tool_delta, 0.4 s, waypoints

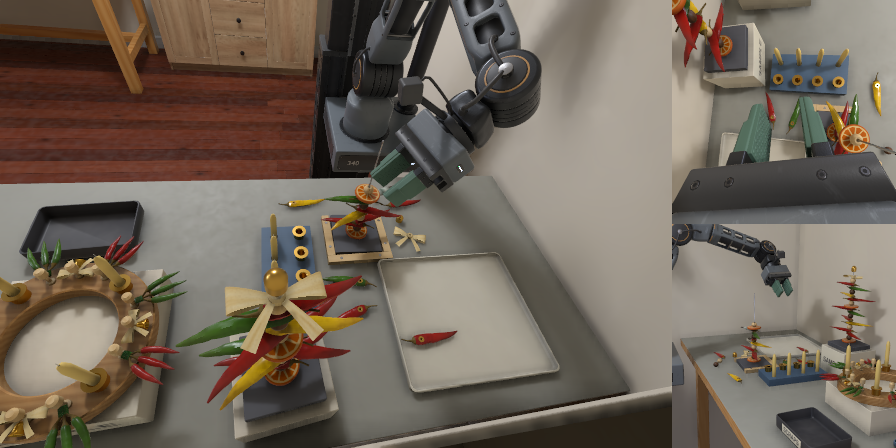R 118 306 318, -65 71 -27, -36 2 93, 32. Base. Camera 1392, 10 78 61, 99 -13 0

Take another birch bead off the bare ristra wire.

R500602448496500503500 B500500500
